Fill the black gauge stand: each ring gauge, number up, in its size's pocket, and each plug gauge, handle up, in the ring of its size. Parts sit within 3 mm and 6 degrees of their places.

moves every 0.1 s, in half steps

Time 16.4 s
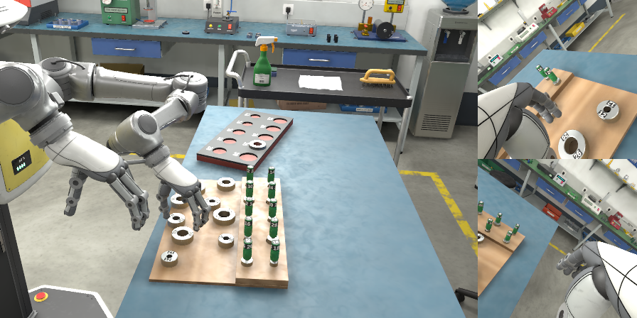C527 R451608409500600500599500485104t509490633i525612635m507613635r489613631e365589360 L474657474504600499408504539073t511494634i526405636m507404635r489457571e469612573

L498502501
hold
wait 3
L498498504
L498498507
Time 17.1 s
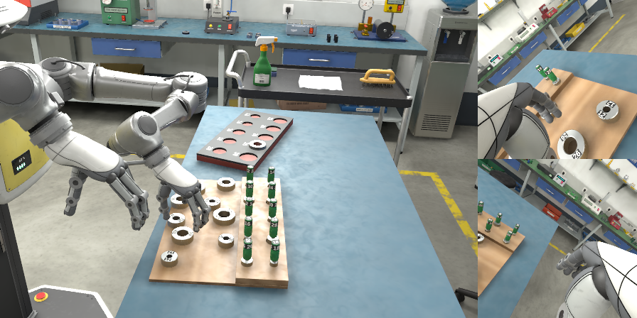C527 R451608409500600500599500485104t509490633i525612635m507613635r489613631e365589360 L474658474504600498408504539073t511494634i526405636m507404635r489457571e469612573

hold
hold
hold
L499514498t501497500i500503500m500503500
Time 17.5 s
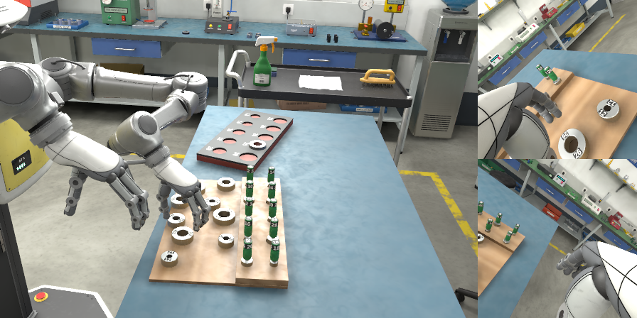C527 R451608409500600500599500485104t509490633i525612635m507613635r489613631e365589360 L474658475504600498408504539073t511494634i526405636m507404635r489457571e469612573

L499528498t501493500i500506500m500507500
L499534498t502490500i500509500m500510500
L500530500500500500500t502489500i500510500m500511500
L498526501t502490500i500510500m500507500
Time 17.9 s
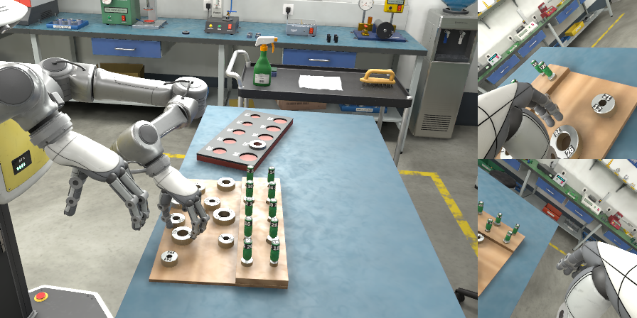C527 R451608409500600500599500485104t509490633i525612635m507613635r489613631e365589360 L474664474503600499408504539053t513484634i526414636m507415636r489457571e468616573

L497520502t500497500i500505500m500505500
Lt500501500i499501500m500501500
Lt500497499i499502499m500504499r500500499
Lt500491499i499504499m500505499r500500497
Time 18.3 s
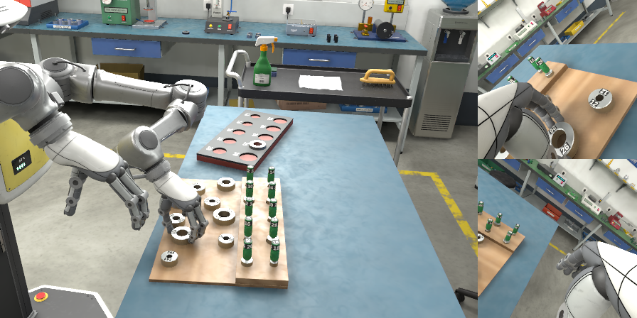C527 R451608409500600500599500485104t509490633i525612635m507613635r489613631e365589360 L474667474503600499408504539048t513482634i525419636m507417636r489457571e468618573

Lt501489498i500504499m500506498
Lt500489499r500500497
Lt501488499i500506500m500507499r500500497
Lt500489499m500507499r500500497
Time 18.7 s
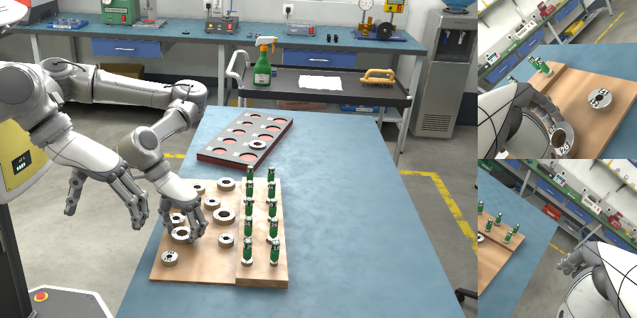C527 R451608409500600500599500485104t509490633i525612635m507613635r489613631e365589360 L474667474503600499408504539046t513481634i526419635m507418635r489457567e468618573

L500496503t500489499r500500497
L501480504t500489498i499505499r500499497
L502462513500496500500t501488498r500499497
L512446539500492500500t501488498e502462533
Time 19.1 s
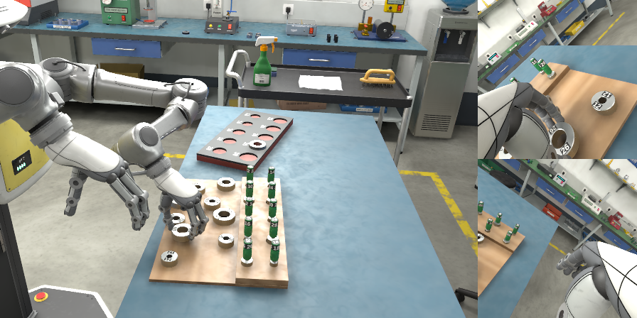C527 R451608409500600500599500485104t509490633i525612635m507613635r489613631e365589360 L474665474503600499408503539046t513481634i526420636m507418636r489456563e468616574

L525440566500490500500t501488498r500499498e499458558
L533448588500486500500t500488498e493466578
L537462600500484500500t500488498r500499499e486478585
L538474604500484500500t500488498r500498499e482478589
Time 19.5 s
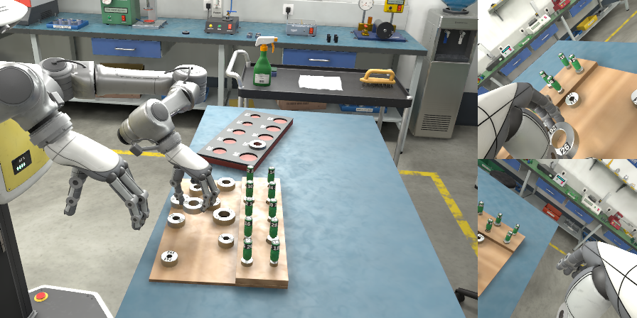C527 R451608409500600500599500485104t509490633i525612635m507613635r489613631e365589360 L481654491503600499405504530046t513481634i526420636m507418636r489455561e467609589

L538478604500484500500t500488498
L539484606500482500500t500488498
L539486606502482499500t500488498
L538490607502482499500t500488498
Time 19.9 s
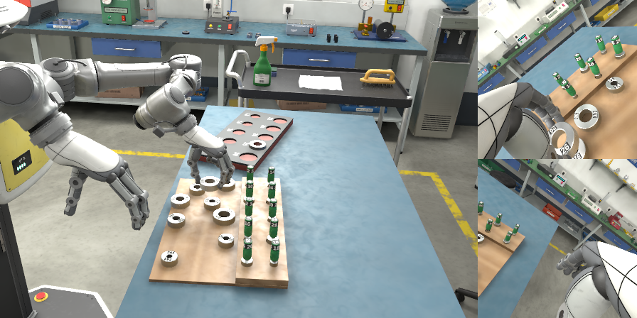C527 R451608409500600500599500485104t509490633i525612635m507613635r489613631e365589360 L489650513504600499402504518046t513481634i526420636m507418636r489453560e461607608

L538490607500484500500t500488498e460484583
L539492606500484500500t500488498e456484578
L539494606502484499500t500488498e454484572
L539498606503482500500t500488498e455486566
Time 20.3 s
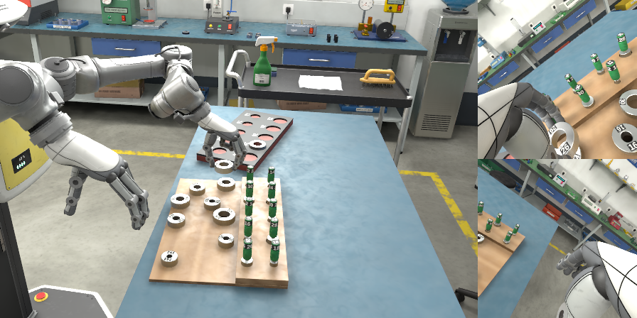C527 R451608409500600500599500485104t509490633i525612635m507613635r489613631e365589360 L497649532504600499400504508046t513481634i526420636m507418636r489453560e451604625

L539496606501482502500t500488498
L539494606500484500500t500488498
L538498607502484499500t500488498
L539498606502482499500t500488498
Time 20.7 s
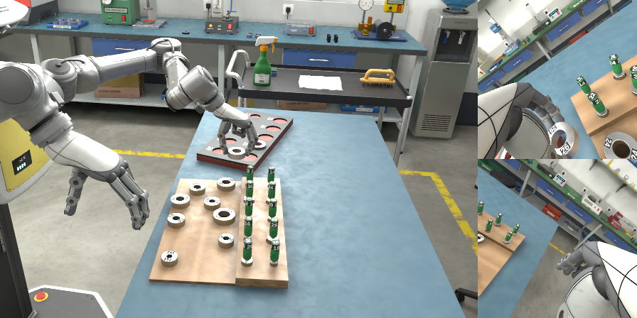C527 R451608409500600500599500485104t509490633i525612635m507613635r489613631e365589360 L507649557503600500400503494046t513481634i526420636m507418636r489453560e441601637

L539500606500482500500t500488498e459488538
L539498606499484498500t500488498e461486532
L539498606500484497500t500488498e463490530
L539500606502484499500t500488498e471494522
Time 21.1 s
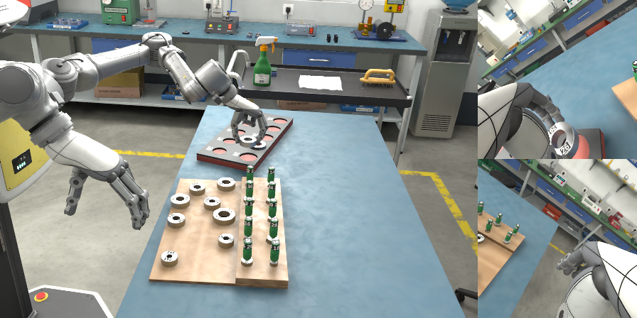C527 R451608409500600500599500485104t509490633i525612635m507613635r489613631e365589360 L516650578503600500402503482046t513481634i526420636m507418636r489453560e432598645

L539500606502482499500t500488498e474496519
L538500604502482499500t500488498e478496517
L537502602502484499500t500488498e482498513
L537506602502484499500t500488498e487502510
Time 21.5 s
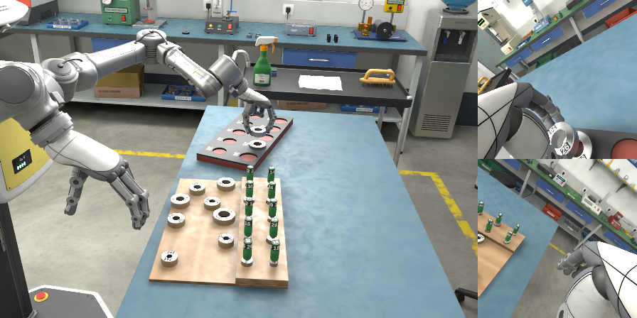C527 R451608410500600500599500485104t509490633i525612635m507613635r489613631e365589360 L524651600503600501404503471046t513481634i526420636m507418636r489453560e427597649

L535508594500486497500t500488498e495506504
L528514574499490498500t500488498e498506501
L517514550500494500500t500488498
L506508525t500488498
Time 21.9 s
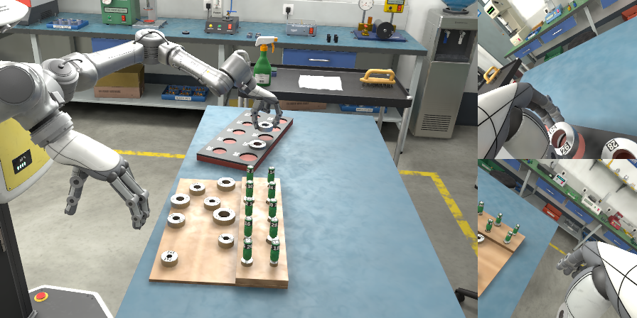C527 R451608410500600500599500485104t509490633i525612635m507613635r489613631e365589360 L531654616503600501407503464046t513481634i526420636m507418636r489453560e426598650

Lt500488498
Lt500488498
Lt500488498
Lt500488498
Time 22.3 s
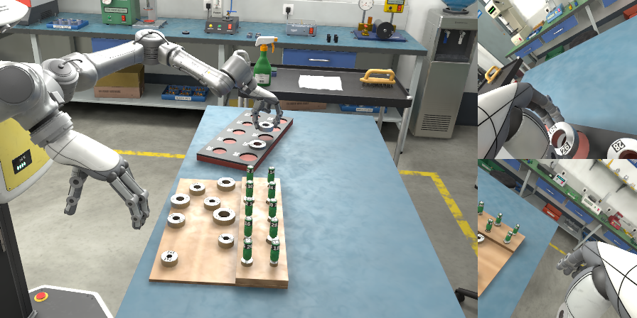C527 R451608410500600500599500485104t509490633i525612635m507613635r489613631e365589360 L531654617503600501407503463046t513481634i526420636m507418636r489453560e426598650

Lt500488498
L498496497t500488498
L499496496t500488498
Lt500488498
Lt500488498
L497496500t500488498
Lt500488498
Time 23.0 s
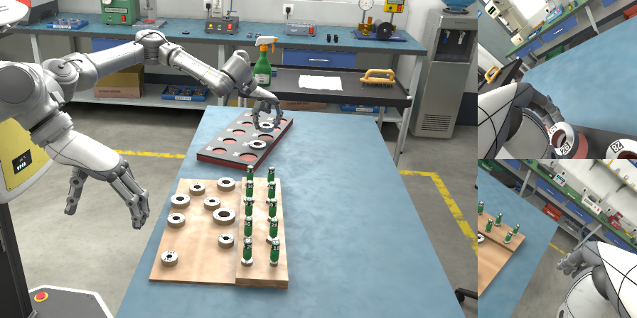C527 R451608410500600500599500485104t509490633i525612635m507613635r489613631e365589360 L531654617503600501407503463046t513481634i526420636m507418636r489453560e426598649

L497502500t500488498
L498512497t500488498
L498522497t500488498
L498524497t500488498
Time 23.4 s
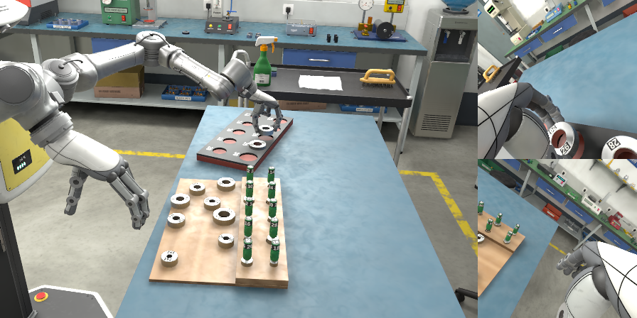C527 R451608410500600500599500485104t509490633i525612635m507613635r489613631e365589360 L531658616503600501407503463046t513481634i526420636m507418636r489453560e426599649

L499520498t500488498
L497514500t500488498
L497510500t500488498
L497506500t500488498
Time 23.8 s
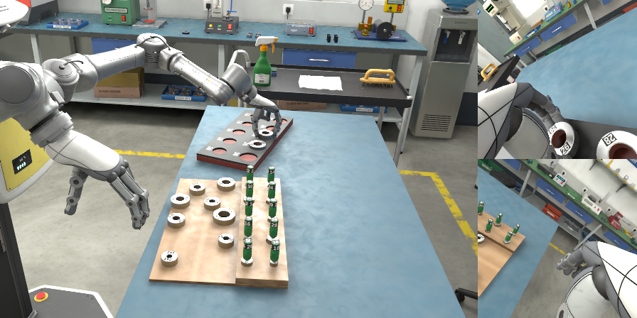C527 R451608410500600500599500485104t509490633i525612635m507613635r489613631e365589360 L531662616503600501407503463046t513481634i526420636m507418636r489453560e427601649

Lt500488498
L497500500t500489498
Lt500489498
Lt500489498
Lt500489498
Lt500494500i500502500m500504499
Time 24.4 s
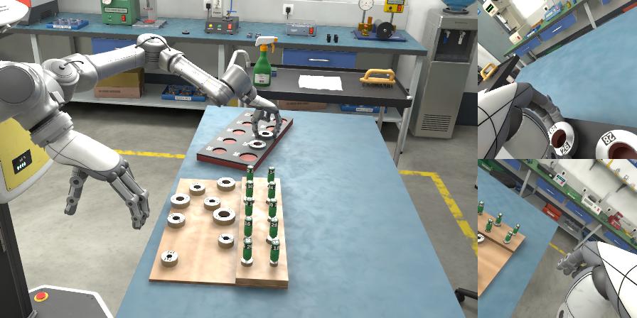C527 R451608410500600500599500485104t509490633i525612635m507613635r489613631e365589360 L531662616503600501407503463046t513481634i526420636m507418636r489453560e427602649

Lt500500501i500501500m500501500
L499494498t500501500i500499500m500499500
hold
L497488500t500501500i500499500m500499500
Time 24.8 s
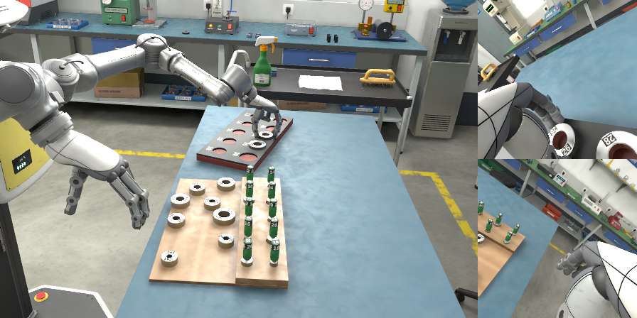C527 R451608410500600500599500485104t509490633i525612635m507613635r489613631e365589360 L531662616503600501407503463049t513483634i526419636m507417636r489453560e427602649

L497474500t500501500i500498500m500499500
L488468484t499504500i500494500m500495500r500501501
L472472456t499507500i500491500m500492500r500502505
L454482429t498510500i500489500m500490500r500503507
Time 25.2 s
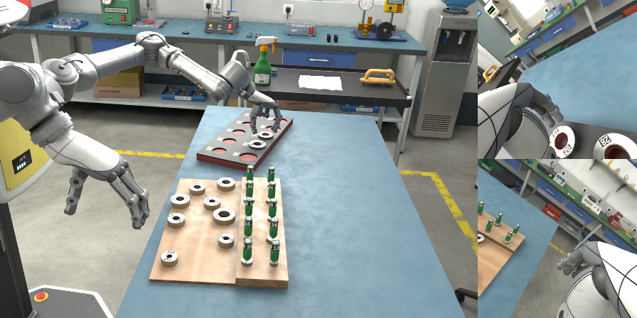C527 R451608410500600500599500485104t509490633i525612635m507613635r489613631e365589360 L529657612503600501407504463058t513486634i526413636m507412636r489454562e426600649

L446490411i500492500r500503507e511494492
L442494403500502500500r500501506
L440496400
L438498401
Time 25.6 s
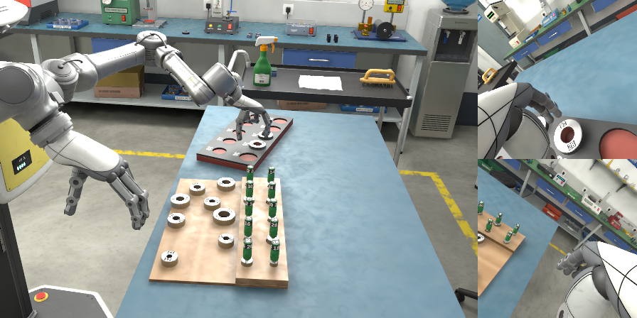C527 R451608409500600500599500485104t509490633i525612635m507613635r489613631e365589360 L519655596504600502407504464072t511494634i526405636m507405636r489457570e428599648

L438498401r500500501
L440498400
L439498398500502503500e548512461
L437500400e552514456
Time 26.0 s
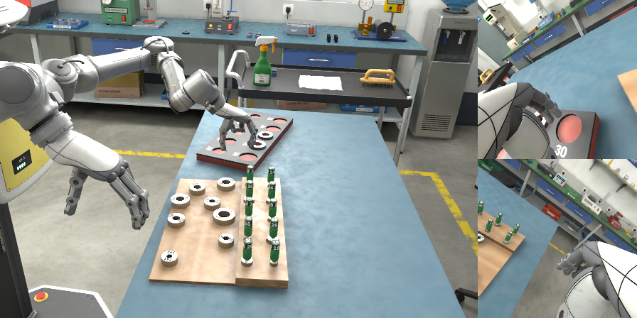C527 R451608409500600500599500485104t509490633i525612635m507613635r489613631e365589360 L505655573504600501407504464073t511494634i526405636m507405636r489457571e436602642

L438500401498502501500e554516452
L438502401e560522443
L440500400501502502500e564518429
Re506504501 L439500398501502502500e563516418
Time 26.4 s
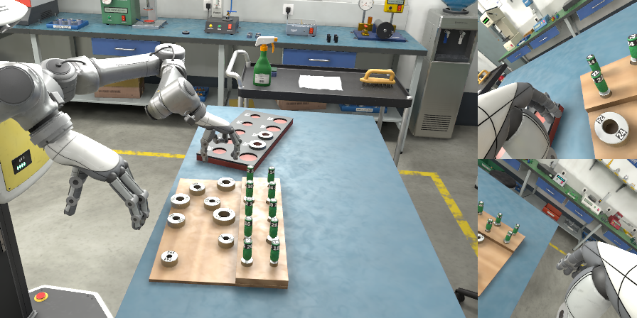C527 R451608409500600500599500485104t509490633i525612635m507613635r489613631e365590360 L492655552504600501406504465073t511494634i526405636m507405636r489457571e447606631

Re503498500 L440500400e562488413
L438500401498502501500e559456408
L437502402e555436396
L440500403e548426384
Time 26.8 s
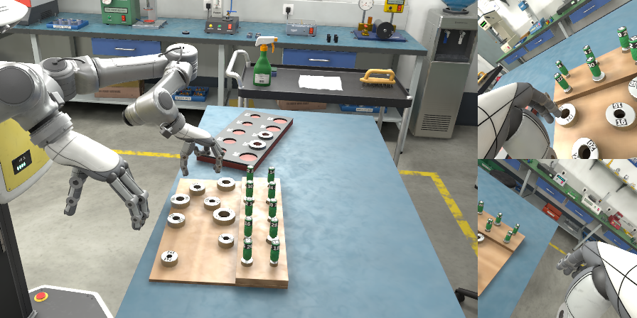C527 R451608409500600500599500485104t509490633i525612635m507613635r489613631e365589360 L479656531504600501406504466073t511494634i526405636m507405636r489457571e459599611

L442502406501502502500e539422378
L449504418e526428388
L460506440e515456414
L475506466e508486451
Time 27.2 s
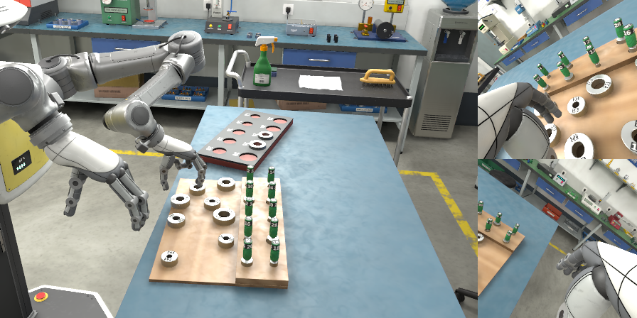C527 R451608409500600500599500485104t509490633i525612635m507613635r489613631e365589360 L469657514504600502406505467073t511494634i526405636m507405636r489457571e465586588

L489502488
hold
hold
hold
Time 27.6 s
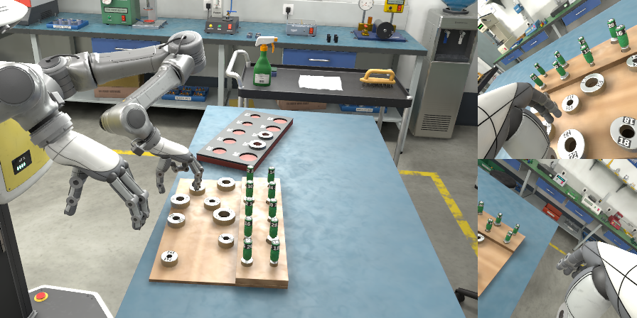C527 R451608409500600500599500485104t509490633i525612635m507613635r489613631e365589360 L468658513504600502406504467073t511494634i526405636m507405636r489457571e466585585

hold
hold
L498500504
hold
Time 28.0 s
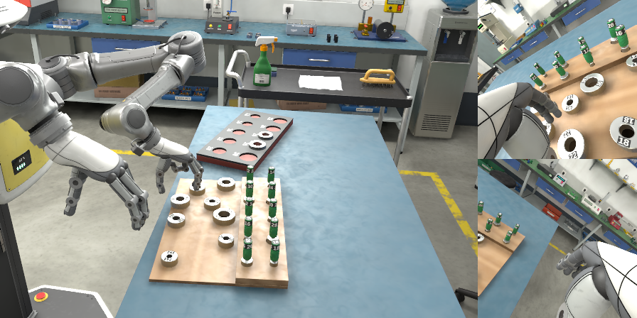C527 R451608409500600500599500485104t509490633i525612635m507613635r489613631e365589360 L468658513503600502406504467073t511494634i526405636m507405636r489457571e466586586

hold
L500498503
hold
L500500503t500499500i500501500m500502500
L500512503t501496500i500504500m500505500
L500526503t501493500i500507500m500508500
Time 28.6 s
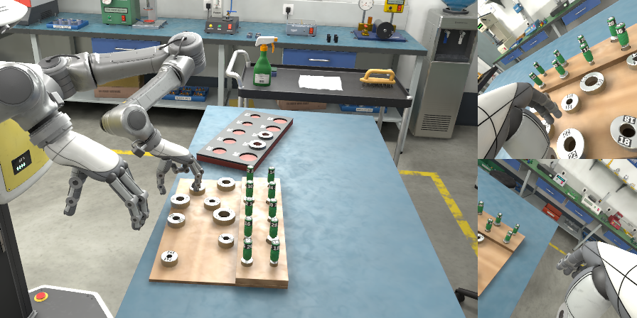C527 R451608409500600500599500485104t509490633i525612635m507613635r489613631e365589360 L468660513503600502406504467067t512492634i526407636m507409636r489457571e466586586

L498532501t502490500i500510500m500510500
L500532500t502489500i500511500m500511500
L498526501t502490500i500505500m500506499
L498518501t500497500i500505500m500504500
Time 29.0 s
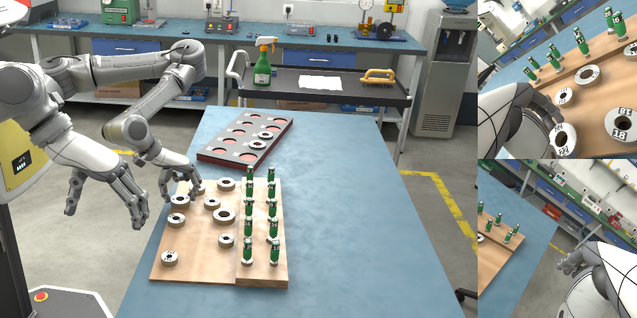C527 R451608409500600500599500485104t509490633i525612635m507613635r489613631e365589360 L468665513503600502406504467047t513482634i526418636m507418636r489457571e467592585

L498510501t500500499i499502499m500503499
L500506503t500495499i499504499m500506499r500500499
Lt501490499i499504499m500506498r500500497
Lt501488499
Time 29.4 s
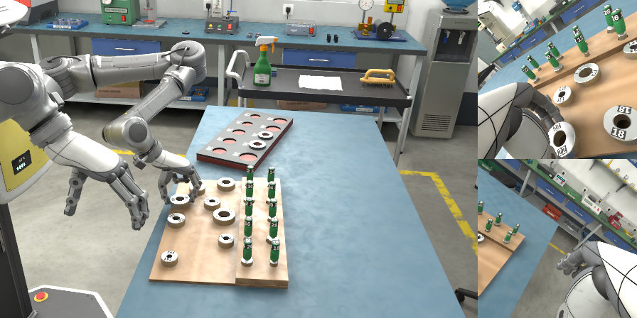C527 R451608409500600500599500485104t509490633i525612635m507613635r489613631e365589360 L468667513503600502406504467047t513483634i525420635m507420635r489456569e467593585

Lt501487499i500505500m500506499r500500497
Lt501488499m500507499r500500497
Lt500489499r500500497
Lt500489498r500500497
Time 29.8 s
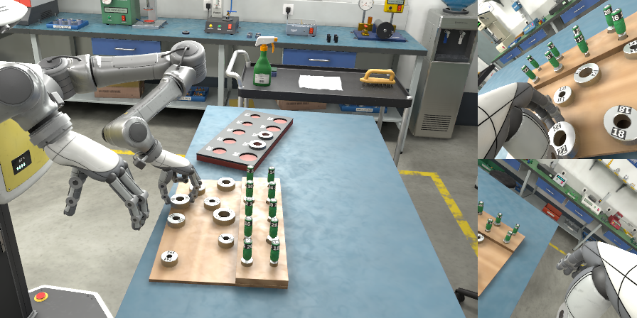C527 R451608409500600500599500485104t509490633i525612635m507613635r489613631e365589360 L468667513503600502406504467046t513482634i526420636m507420636r489456565e467593585

Lt500488498r500499497
L498496504t501488498r500499497
L500480507t501488498r500499497
L506462515t501488498r500499498
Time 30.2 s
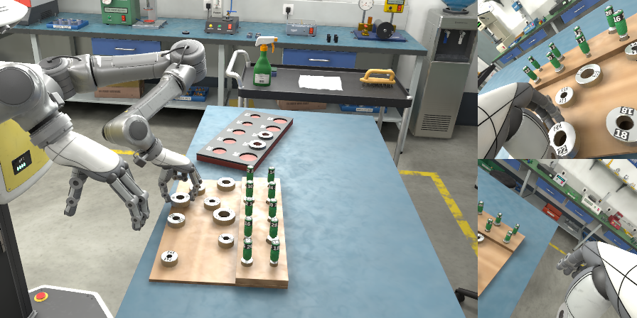C527 R451608409500600500599500485104t509490633i525612635m507613635r489613631e365589360 L468666513503600502406504467046t513482634i526420636m507420636r489455562e467592586

L521450544500498500500t500488499e482458556
L535450574500496500500t500488499i499505499r500498499e470458587
L547462592t501488499e460470607
L553474600499496498500t501488498e453484608
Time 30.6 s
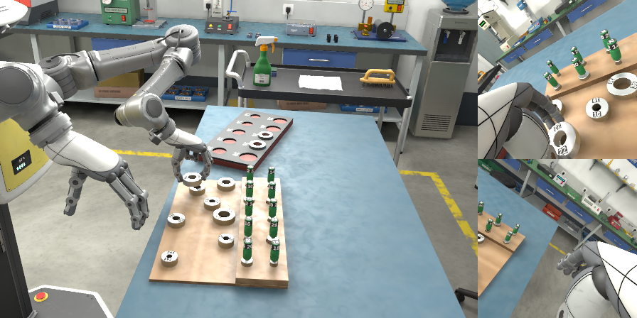C527 R451608409500600500599500485104t509490633i525612635m507613635r489613631e365589360 L477656528503600502406503465046t513482634i526420636m507420636r489453560e461584602

L554484605500494500500t501488498e449494608
L554488605500494500500t501488498e444496599
L554492605t501488498e441496592
L554496605500496497500t501488498e441500582
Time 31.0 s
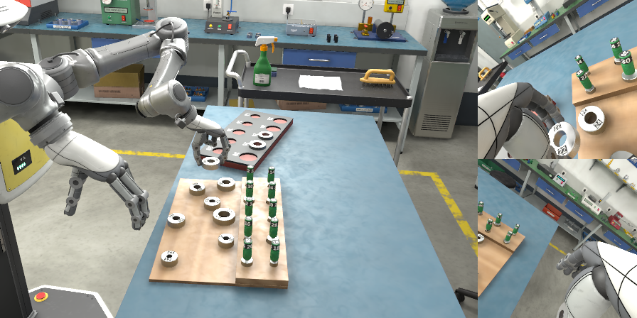C527 R451608409500600500599500485104t509490633i525612635m507613635r489613631e365589360 L489654550503600501407503462046t513482634i526420636m507420636r489453560e450583623

L555496606500494497500t501488498e443502570
L554498605500494500500t501488498e444500562
L554496605500496500500t501488498e445500556
L554496605500496497500t500488499e449500548
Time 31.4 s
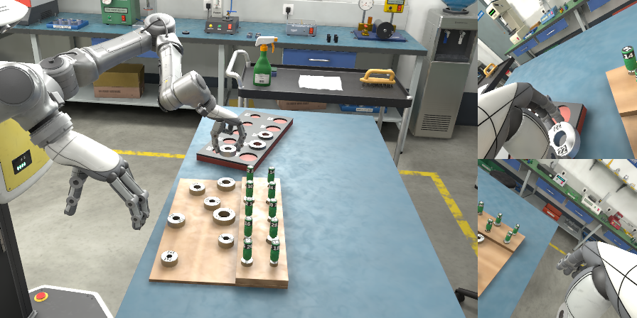C527 R451608409500600500599500485104t509490633i525612635m507613635r489613631e365589360 L501655572502600502409503459046t513482634i526420636m507420636r489453560e438583637

L554496605500494497500t500488499e456500538
L552496603t500488499e460500533
L551496602500496500500t501488498e466500525
L552496603499494498500t501488498e473502520
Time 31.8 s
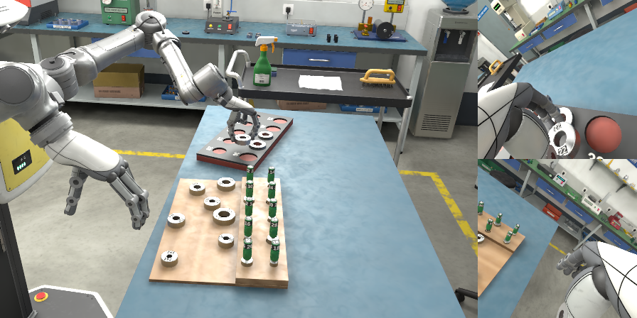C527 R451608410500600500599500485104t509490633i525612635m507613635r489613631e365589360 L512654593502600501410503456046t513482634i526420636m507420636r489453560e428582645

L554496602500494497500t501488498e481504514
L554498602500496497500t500488498e487504510
L554498602502496499500t500488498
L554496602502494499500t500488498
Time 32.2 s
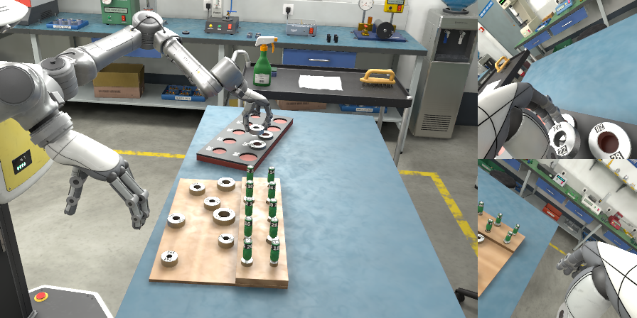C527 R451608410500600500599500485104t509490633i525612635m507613635r489613631e365589360 L524655615502600502412503453046t513482634i526420636m507420636r489453560e425583648

L554496602t500488498
L553494600500496497500t500488498
L553494600500494497500t500488498
L554496599t500488498e530510483
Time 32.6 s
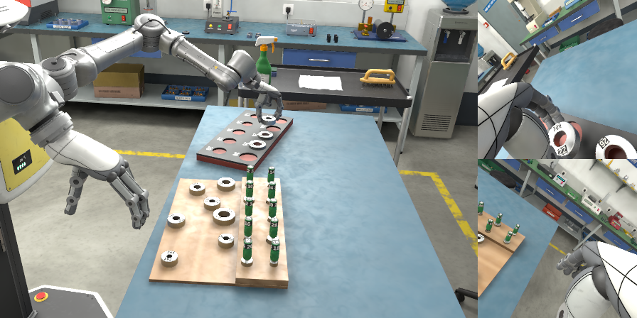C527 R451608410500600500599500485104t509490633i525612635m507613635r489613631e365589360 L536655636502600502413503450046t513482634i526420636m507420636r489453560e426585647

L555496596500496497500t500488499e538510477
L552496593500496497500t500488499
L541496574502496499500t500488499
L528496551t500488498
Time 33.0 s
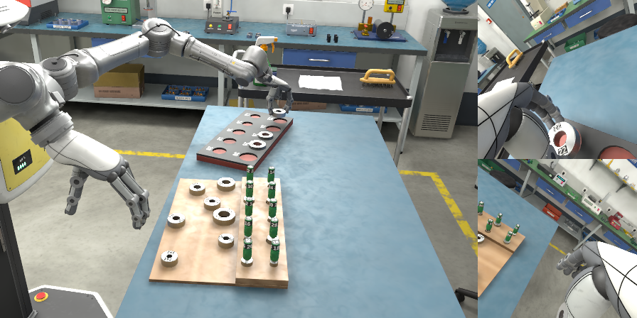C527 R451608410500600500599500485104t509490633i525612635m507613635r489613631e365589360 L546655655502600501415503448046t513482634i526420636m507420636r489453560e433588643

L515496524t500488498
Lt500488498
Lt500488498
Lt500488498
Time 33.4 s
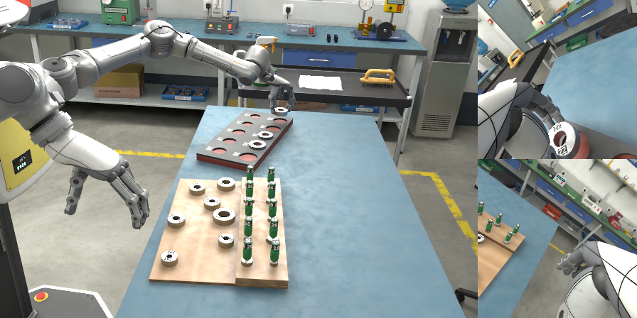C527 R451608410500600500599500485104t509490633i525612635m507613635r489613631e365589360 L547655657503600502415503448046t513482634i526420636m507420636r489453560e435589642

Lt500488498
Lt500488498
L498494497t500488498
L498494494t500488498
Lt500488498
